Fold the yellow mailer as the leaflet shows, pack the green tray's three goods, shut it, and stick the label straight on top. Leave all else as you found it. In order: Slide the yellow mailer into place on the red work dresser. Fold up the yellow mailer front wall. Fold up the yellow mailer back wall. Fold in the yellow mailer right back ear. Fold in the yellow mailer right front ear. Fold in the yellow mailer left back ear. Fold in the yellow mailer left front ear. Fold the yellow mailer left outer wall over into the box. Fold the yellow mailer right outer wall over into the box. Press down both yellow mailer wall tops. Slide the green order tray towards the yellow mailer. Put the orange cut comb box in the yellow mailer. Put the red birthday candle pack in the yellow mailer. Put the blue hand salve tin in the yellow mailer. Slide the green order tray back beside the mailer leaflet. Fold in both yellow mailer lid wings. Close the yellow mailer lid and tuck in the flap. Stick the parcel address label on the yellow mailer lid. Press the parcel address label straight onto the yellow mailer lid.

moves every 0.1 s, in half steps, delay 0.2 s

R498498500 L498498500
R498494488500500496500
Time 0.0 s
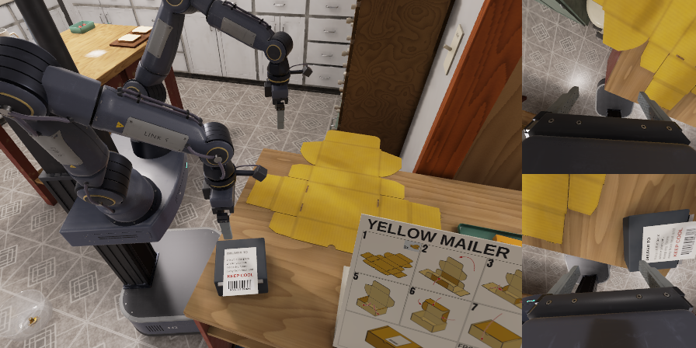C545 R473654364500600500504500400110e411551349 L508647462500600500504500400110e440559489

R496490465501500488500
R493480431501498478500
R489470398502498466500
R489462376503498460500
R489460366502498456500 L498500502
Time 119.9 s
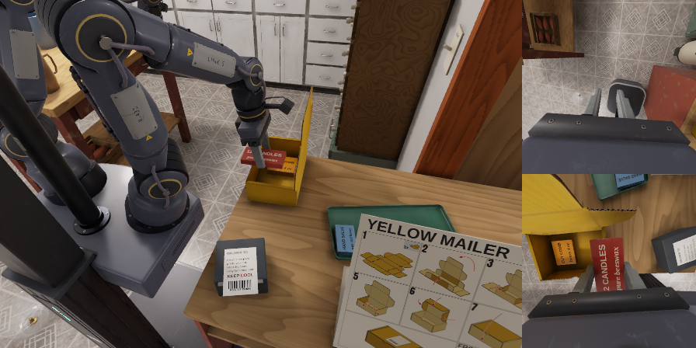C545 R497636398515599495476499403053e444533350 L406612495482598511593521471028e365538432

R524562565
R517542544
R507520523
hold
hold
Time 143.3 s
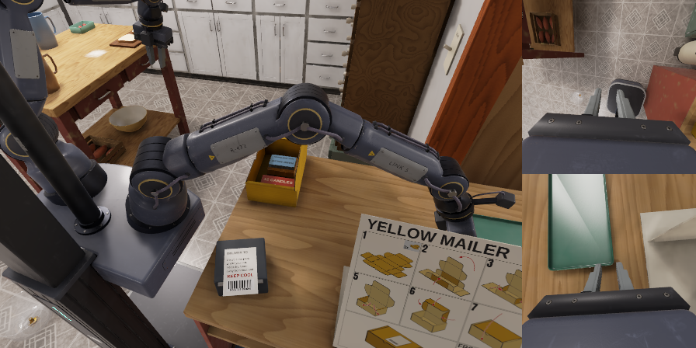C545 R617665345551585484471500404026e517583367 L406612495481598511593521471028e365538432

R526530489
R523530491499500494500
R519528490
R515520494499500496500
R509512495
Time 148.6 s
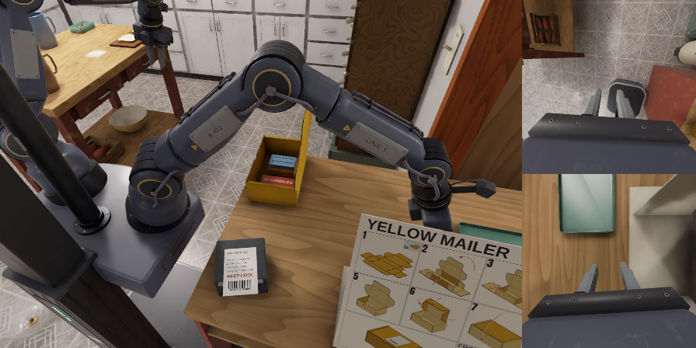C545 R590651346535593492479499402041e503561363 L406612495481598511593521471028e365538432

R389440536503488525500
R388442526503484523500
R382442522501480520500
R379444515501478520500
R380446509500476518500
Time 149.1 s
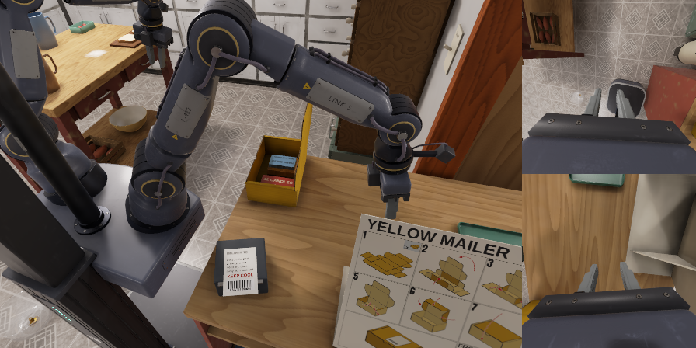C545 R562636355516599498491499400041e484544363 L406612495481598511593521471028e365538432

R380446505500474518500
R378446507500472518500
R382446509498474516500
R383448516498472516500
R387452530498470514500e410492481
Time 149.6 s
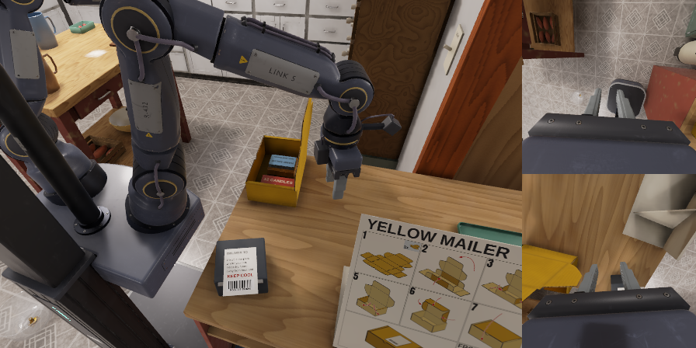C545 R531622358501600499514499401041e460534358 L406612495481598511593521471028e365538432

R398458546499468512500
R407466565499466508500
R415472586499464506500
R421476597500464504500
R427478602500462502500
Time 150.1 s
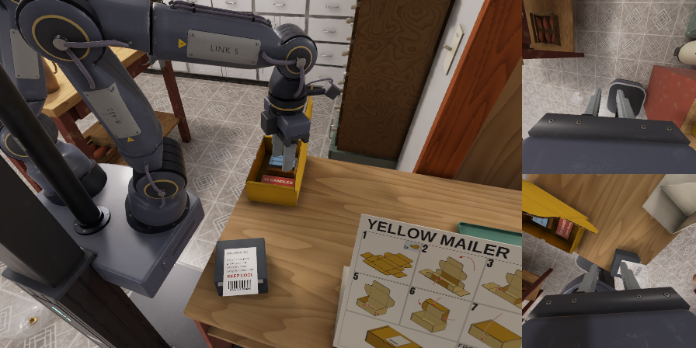C545 R504611370493600496541500409041e437532351 L406612495481598511593521471028e365538432

R428478606502462500500
R431480602502464500500
R445484582502470502500
R463488552502480502500
R480494528
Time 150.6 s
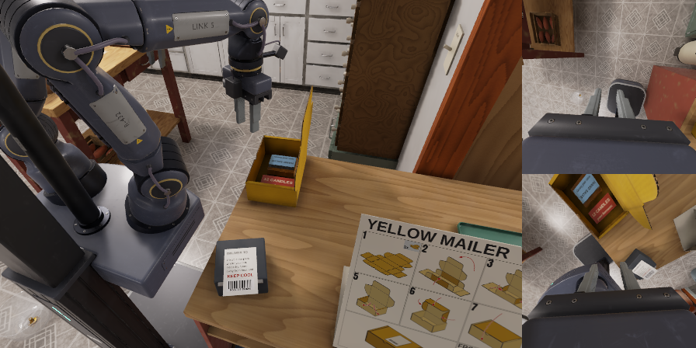C545 R486606396494600494568499427041e435534345 L406612495481598511593521471028e365538432

hold
hold
hold
hold
hold
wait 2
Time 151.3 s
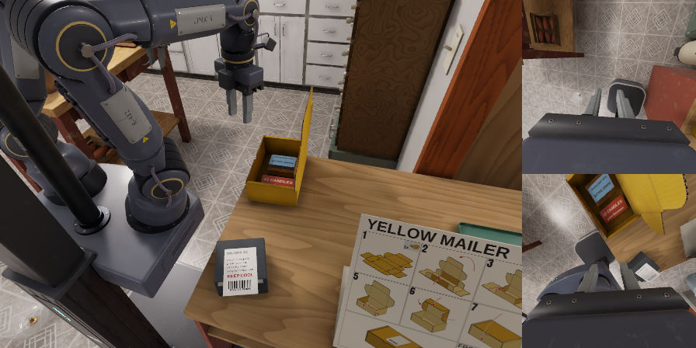C545 R483606401494600494572500431041e438534345 L406612495481598511593521471028e365538432

B500500499
B501502494
B503505486
R498498500 B504508478
B505510472
B507512465
R498500498 B509514457
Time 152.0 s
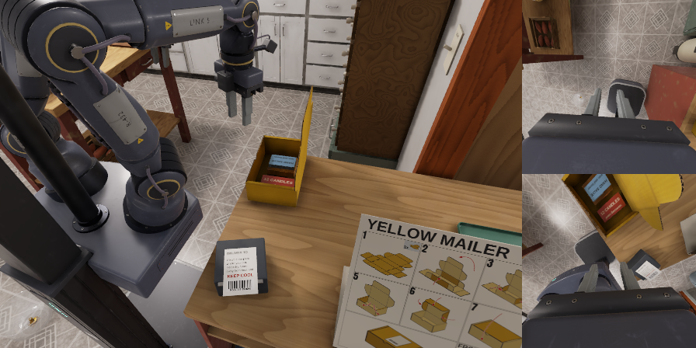C545 R482605399493600494569500428041e435534344 L410612496482598512592521467028e366538435

B510516451
B511518445
B512521439
B513522435
B515523430
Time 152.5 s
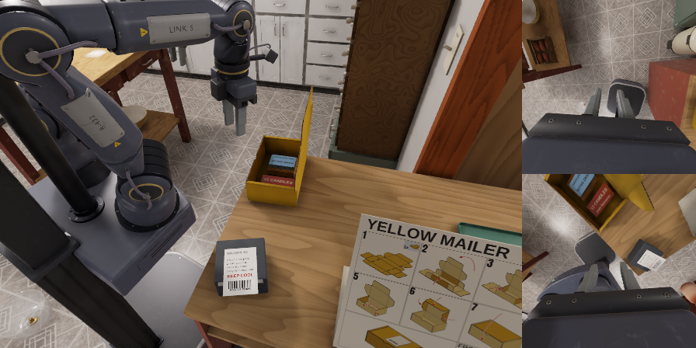C545 R480606389493600496555500417041e425534344 L426612498484598515585521451028e371538444

B516525425
B517526421
B517527418
B517527417
B518529414
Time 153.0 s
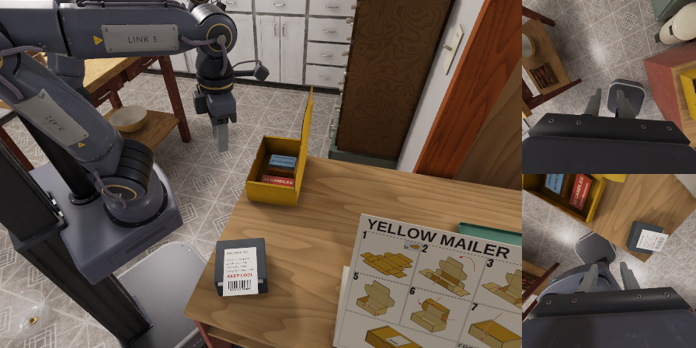C545 R472606377492600498531500405041e408534347 L449612495489598519569521430028e382538458

B518529413
B519529411
B519529412
B518528415
B518528415
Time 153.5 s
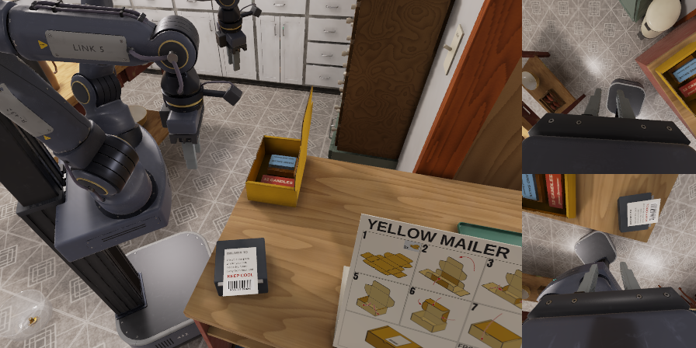C545 R460606364491600500500500400041e389534357 L474612485495598521544521412028e399538470

B517527419
B517526421
B516524425
B515524427
B514523432
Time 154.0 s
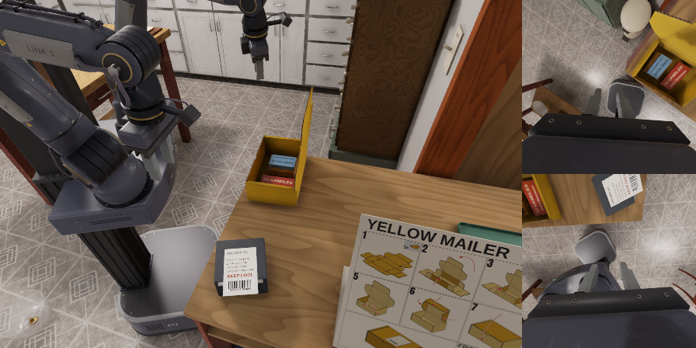C545 R445606357492600503470500405041e375534371 L495612467502598522516521404028e418538476

B513521437
B512519443
B510517449
B508515456
B507512463
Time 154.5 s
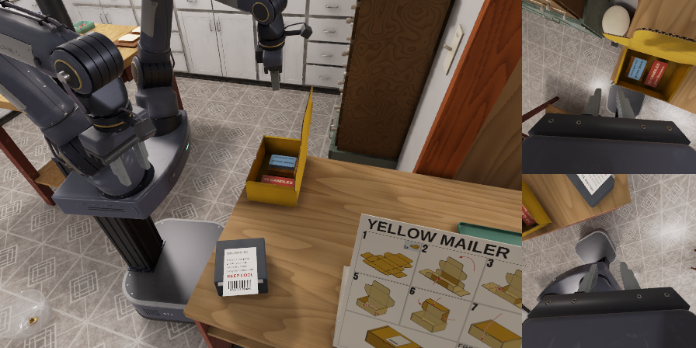C545 R432606355493600505449500414041e367534384 L506612450507598521493521403028e435538477

B506510470
B505508477
B503505485
B501503492
hold
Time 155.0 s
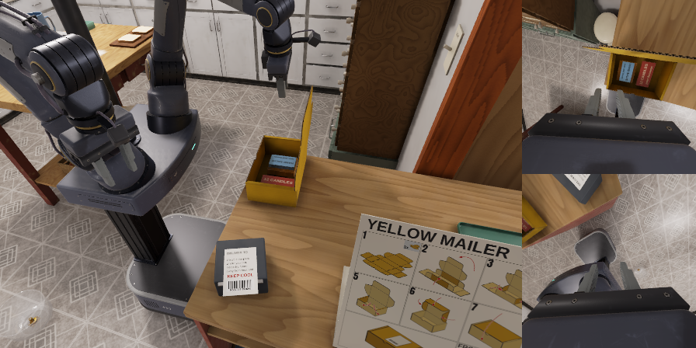C545 R426606354493600506439500420041e365534392 L511612441509598520482521404028e443538475

hold
hold
R502498502500498500500 L500498502500502500513
R519492510502488496500 L500488512494510501500
R540484519505476493500 L501474522488522500500
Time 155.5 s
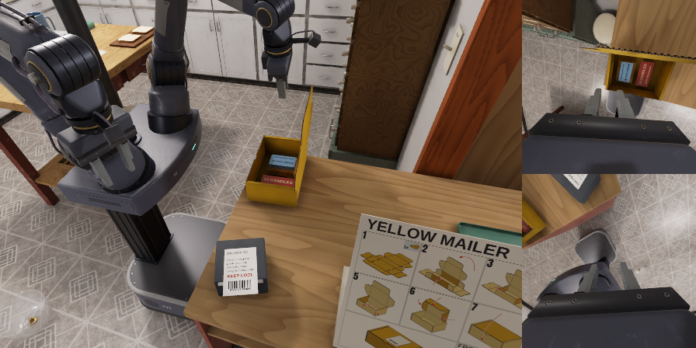C545 R425606354493600506439500421041e364534393 L511612440509598520481521404028e444538475

R572472533508458487500 L505456539479538503500
R601462543510444481500 L507442553471554504500
R617458549511436479500 L510434562467562506500
R617458549511434477500 L508432562467564504500
R621456549513432477500 L510428562467566504500
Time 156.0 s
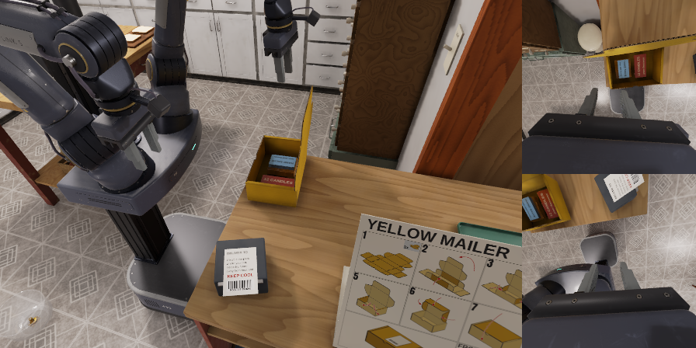C545 R443599361501599511469511406041e368534383 L512602449510600499451504413041e441535489

R621456551513432477500 L513430560467566504500
R619458549513434477500 L520442551468566502500
R617458547513434477500 L527452540468566496500
R614460540513434475500 L541464527469564490500
R607466532513434473500 L553478513470562484500
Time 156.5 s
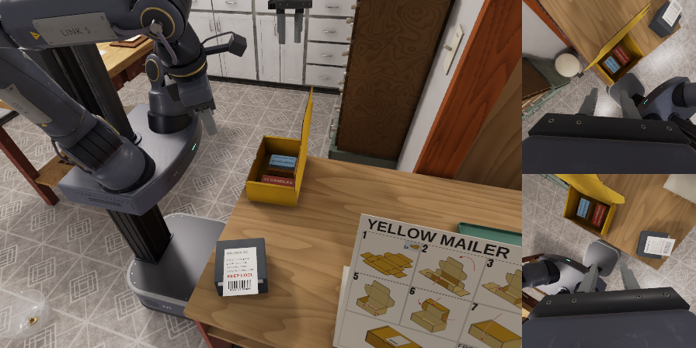C545 R475588374509596526532522408041e388537362 L517585464497594467411483458041e442536504

R601474517514434469500e608552459 L564490502470562478500
R595482502514434466500 L567496496471558476500
R585492484517436462500 L553500495476544481500
R573496477517440462500 L533500496483530488500
R553498476512454469500 L512498498491514493500
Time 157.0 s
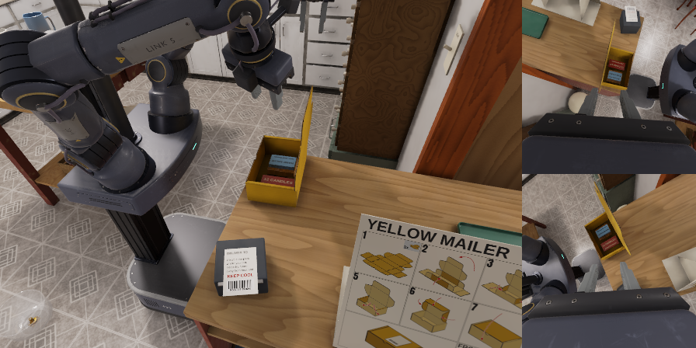C545 R502581379512589544583515447041e417549351 L532581466488584447401495514041e460545504

R536498484509466477500 L502498498
R515500494503484488500
hold
R498498500
hold
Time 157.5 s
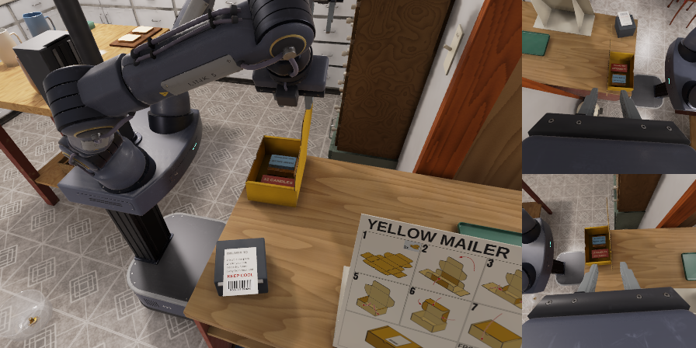C545 R513581375513582556597500477041e432560348 L535581465487582444403500524041e466550504

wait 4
R496498500 L498498500
hold
hold
L496498500
hold
hold
R498504502 L498504502
R498514502e504520499 L498516502e505518493
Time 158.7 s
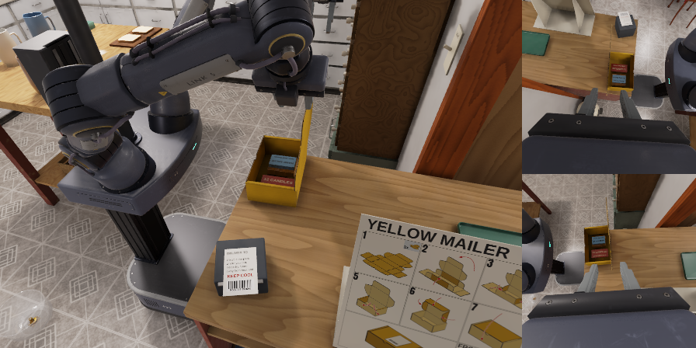C545 R513581375514582555597500476041e431560348 L535581465487582444403500523041e466550504

R496526501e504534500 L498528502e505534493
R496538500e504544500 L496536500e507546495
R498544500e502546500 L496544500e504546500
R498554500e500548496 L496554500e502546500
R496554501e500548496 L498554502e504548500
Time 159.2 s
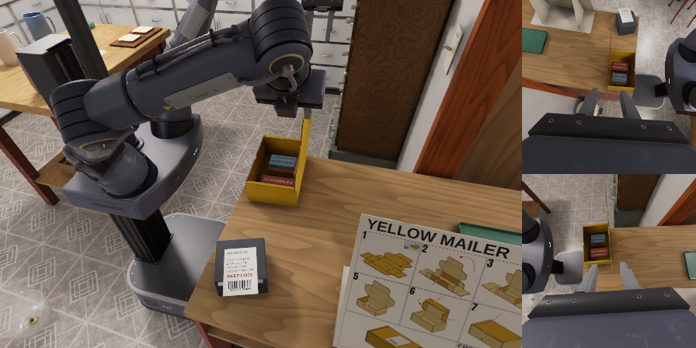C545 R513588375514582555597500476041e431565347 L535588465486582444403500523041e466555503

R496548501e500546498 L498548502e504548499
R498542502e504546500 L498542502e504548499
R498544500e504546500 L496542500e504548499
R498542500e504546500 L496542500e504548499
R498544502e504548500 L498546502e504548499
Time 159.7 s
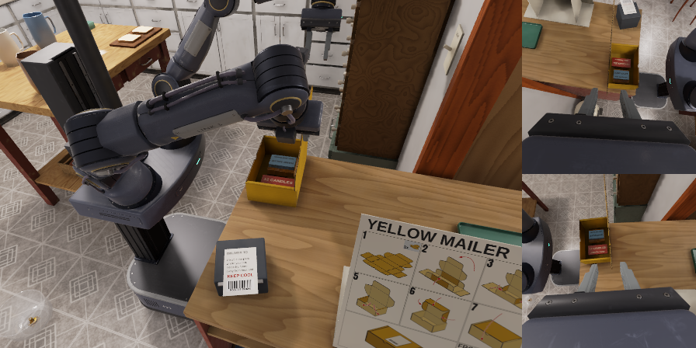C545 R513601375514582555597500476041e431577347 L535601465487582444403500523041e466567504

R498542502e504546500 L498544502e504548499
R498542502e504544500 L498542502e504546499
R498540500e504546500 L496540500e506548499
R498542500e504546500 L496540500e504548499
R498542502e502546500 L498542502e504548499
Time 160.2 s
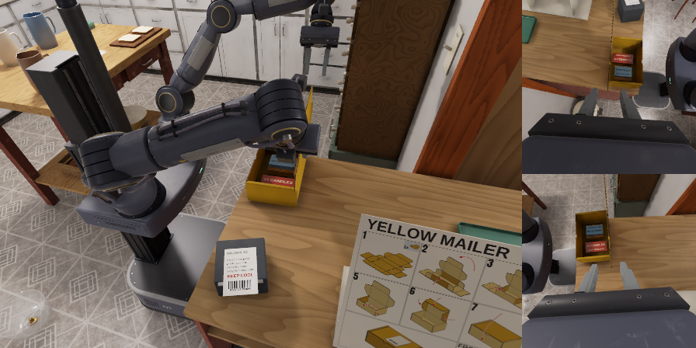C545 R513613375514582555597500476041e431589347 L535613465487582444403500523041e466578504

R496544501e502546500 L498544502e504548497
R498542500e504546500 L498542502e504548497
R498544500e504548500 L498544500e504548499
R498542502e504546500 L498542500e506548499
R496532501e505544505 L498532500e506548497
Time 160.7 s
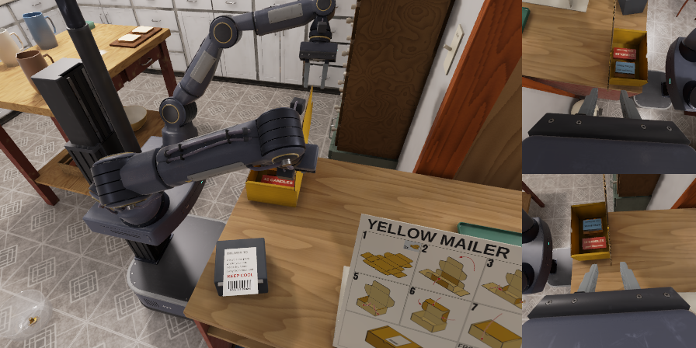C545 R513625375514582555597500476041e431601347 L535624465487582444403500523041e466590504

R496522500e507536505 L496522500e506542497
R498508500 L498508500
hold
L498500502
hold
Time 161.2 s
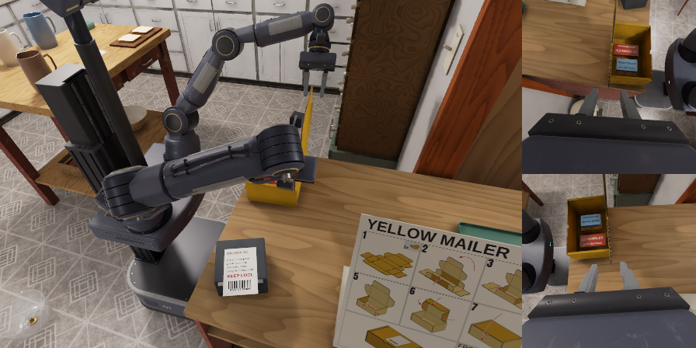C545 R513631375514582555597500476041e432610348 L535631465487582444403500523041e467600503

hold
R503516510500498498500 L493516491502500500500
R507530521 L488532480
R507540527502498500500 L487540474
R504540529 L489538474
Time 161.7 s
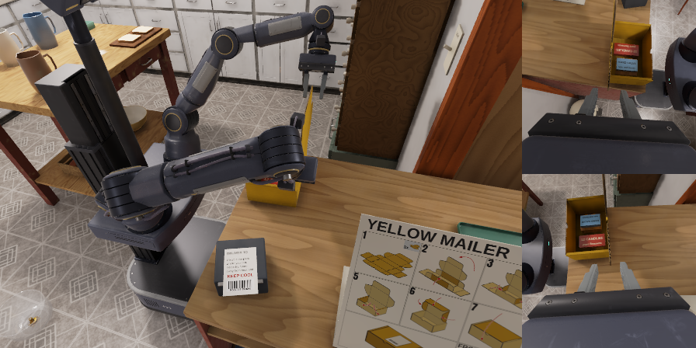C545 R514633376514582556597500477041e431610347 L535633464486582445403500523041e466599503

R503530523 L493530479
R500520514500500498460 L494520485500500500460
R499510508 L497510494
hold
hold
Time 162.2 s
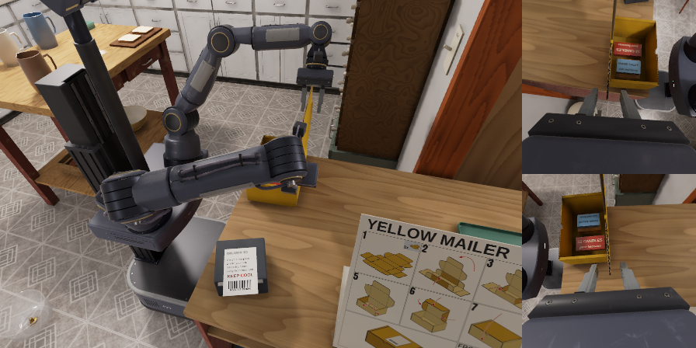C545 R515641382513581556597500477041e431611346 L533641459486582445403499524040e463597503

hold
hold
L496498500500498500500
R494498501500510500500 L492498501500490500500
R489498505500522500500 L486498500500478500500
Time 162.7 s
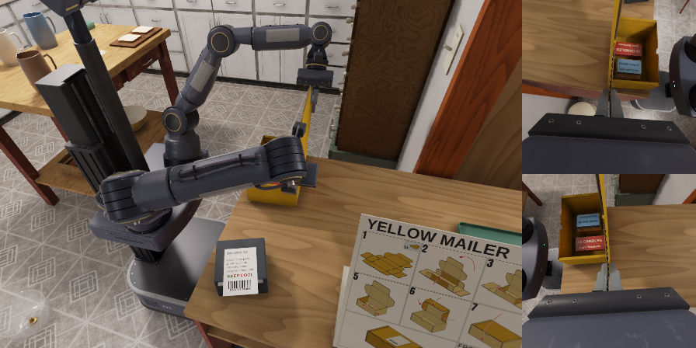C545 R515641382513581557597500477002e431611346 L533641459486582445403500523002e464597503

R481498510498540500500 L478498501500462500500
R474498513500552500500 L472498499500448500500
R472498517500560500500 L466498496500440500500
R473498521500564502500 L467498494500436500500
R477498525498566502500 L467498490500436500500
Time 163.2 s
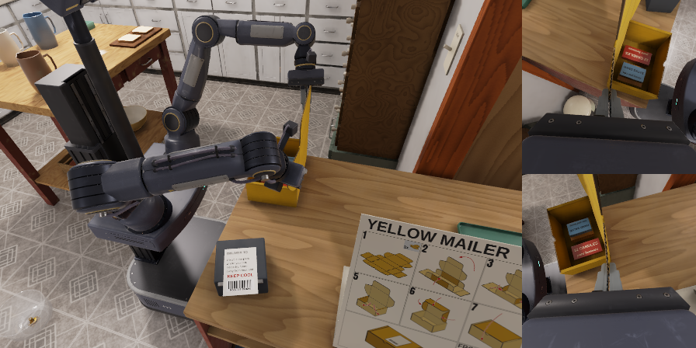C545 R511641383530581550586500449002e418603345 L529641459505582443400500492002e452590507

R479498526498564502500 L469498486500436500500
R480500528500562502500 L472498482500436500500
R484500528500562502500 L474500481500438500500
R488500531500562502500 L476500479500440500500
R490500531500562502500 L479500477500438500500
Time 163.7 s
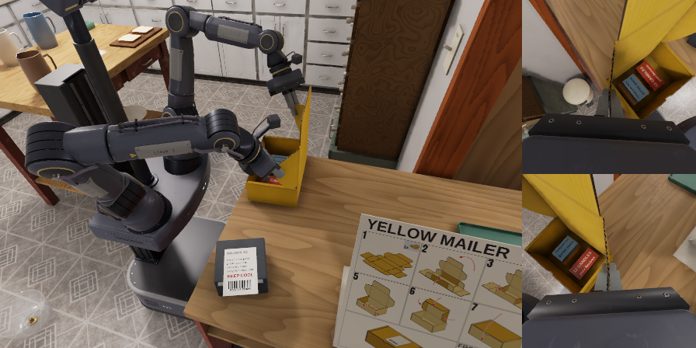C545 R506641389553581525543500410002e400590357 L522641456536582455422500438002e431585514

R494500533500562502500 L481500473500436500500
R496500532502562502500 L483500474500438500500
R498502530502556498500 L487502476498446498500
R497504526501548492500 L486504480497452492500
R489510521498530482500 L483512490494468481500
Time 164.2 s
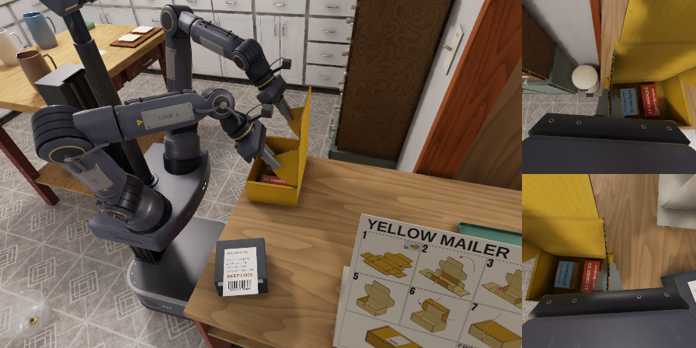C545 R505641397558581492487500401002e401587365 L517641450555582481467500406002e427584513

R480518512494512471500 L478518499492488471500
R475522507492502465500 L475522507492498465500
R475526505491498463500 L475526507493500463500
R475528503491498463500 L479526507493502463500
R477528503490498465500 L481528508493504463500
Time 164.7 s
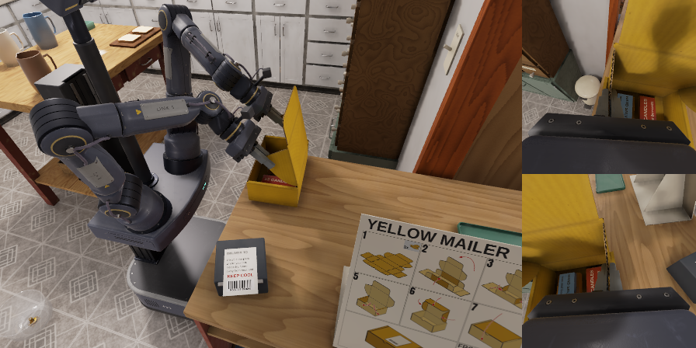C545 R501645400573564478469502405002e399585368 L512645448575565487485498401002e424584515

R480530501488496464500 L483528508495504463500
R484528500490496467500 L485528508494502465500
R488524500491498473500 L487522504496502471500
R492514501496498483500 L492512501498502482500
R494506501499500492500 L496504500
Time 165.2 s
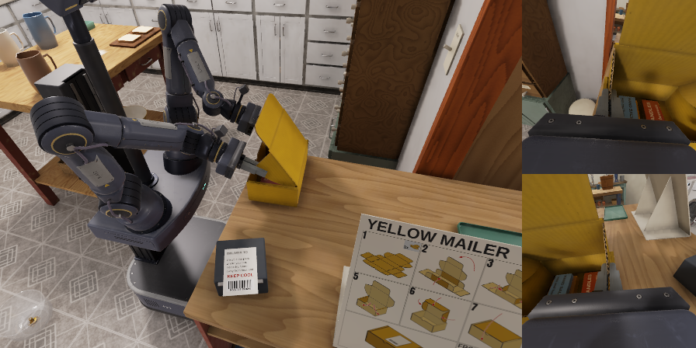C545 R497652401591534477474503403002e399585369 L508653450592535481480498402002e423584516

R496502501500500498500 L498500500500500498500
hold
L498498500500500500500
hold
hold
L498498500500500500516
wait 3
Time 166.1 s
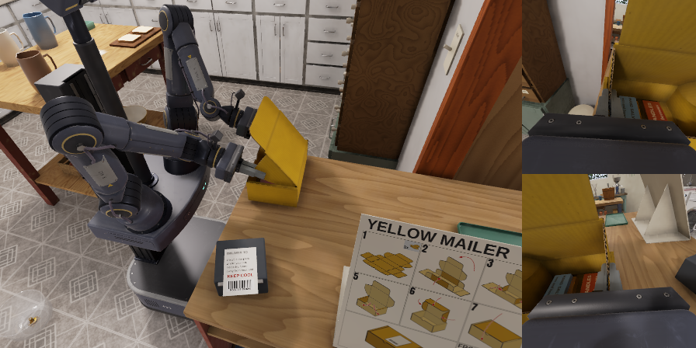C545 R496654401593529476475502403002e404585370 L507654450593529480480498402002e425583512

hold
hold
L496498501
L487496504
L475490507
L458478517505502505500
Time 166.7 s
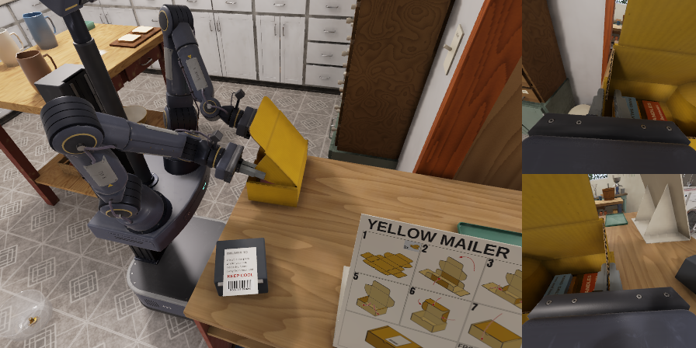C545 R496654401593528477475502403002e404585370 L507654450593529480480498402018e425583512

L448468528511504507500
L455464535518508514500
L471462539524510517500e461548602
Re501502494 L479460538524512519500
L479460538526514519500
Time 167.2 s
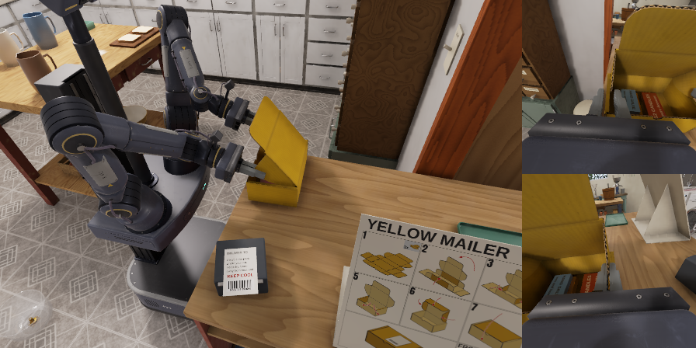C545 R496654401593528476475502403002e404586370 L497648455591536480477504403018e417589530

L486462529526516519500
L493464521528518520532
L500466516528520520500
L502464512528522520500
L512456501535532527500
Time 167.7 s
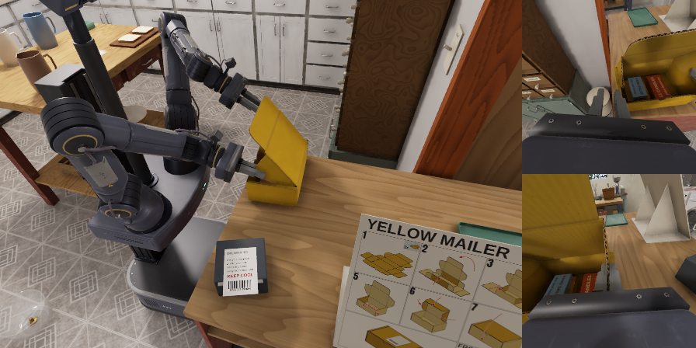C545 R496654401593529476475502403002e404586369 L494638464580556479462520410018e411599546

L525448491542544532500
L532442484546552534500
L532442484546552534500
L531444480546552534500
L530448471542552532500
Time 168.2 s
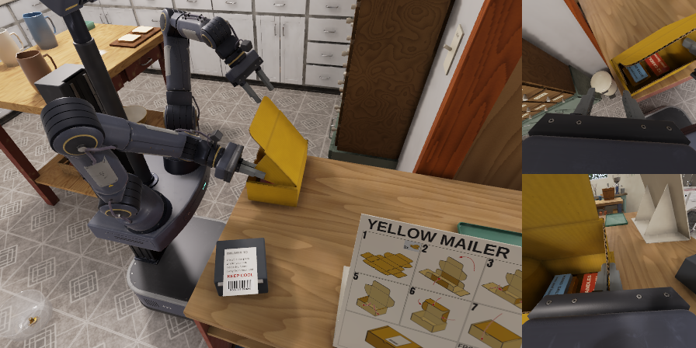C545 R496654401593529476475502403002e404586369 L498626464555581479429532437050e417592536

L529458447537556527500
L526470423531558522500
L521488400524560519500
L513504395518556516500
L506526418512542518500
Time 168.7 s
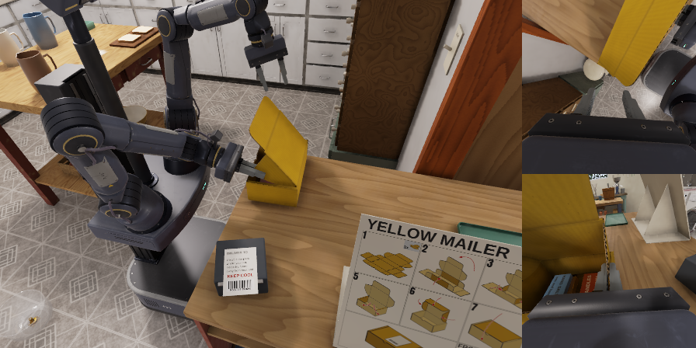C545 R496654401593529476475502403002e404586369 L506614453523597493403522491050e430582496

L500540452508522517500
L497540479504508515500
L495532491503502510500
L494518499
hold
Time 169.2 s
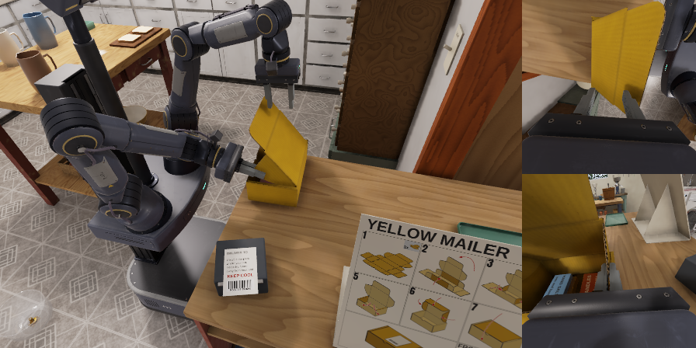C545 R496654401593529477475502403002e404586369 L508621435506600499403506523050e443587477

L498498502
hold
hold
hold
L500498502
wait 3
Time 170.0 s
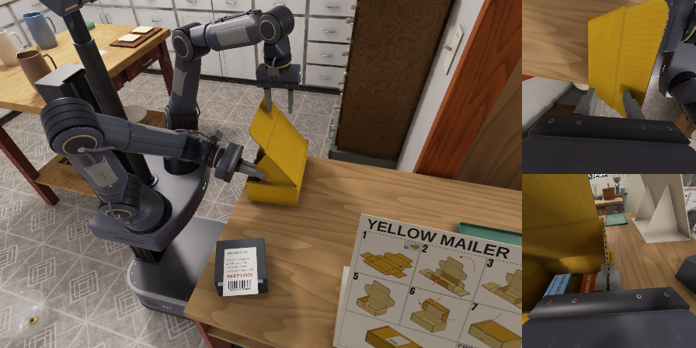C545 R496654401593529477475502403002e404586369 L508623434504600500403504523050e444587477

L494504503500500504500
L489510505501500508500
L481520506502500512500
L477530505504500517500e501502492
L477536505506500519500
L481542504506500517500
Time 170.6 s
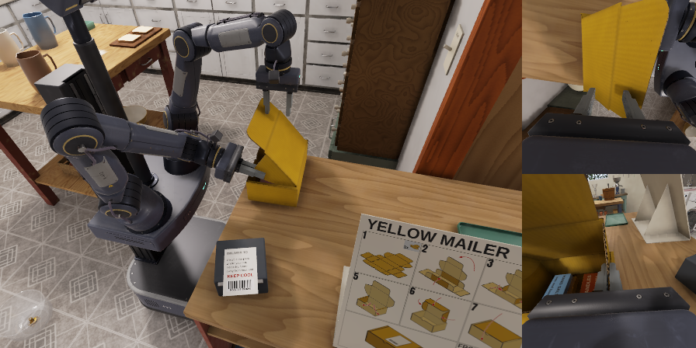C545 R496654401593528477475502403002e404586369 L505626435497600501403497523050e444588477

L490546503504500513500
L496544501501500506497
L504538500499500496500
L508530499498500486500
L508522499495500479492
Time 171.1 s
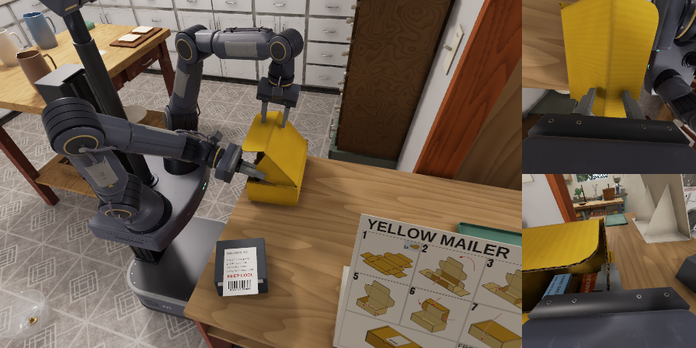C545 R496654401593528477475502403002e404586369 L503636436485599504404485523050e446589475

L508518499493500475489
L508516499493500473500
L506514501495500473500
L506512501495500477500
R498498500500500500516 L504510500496500483500
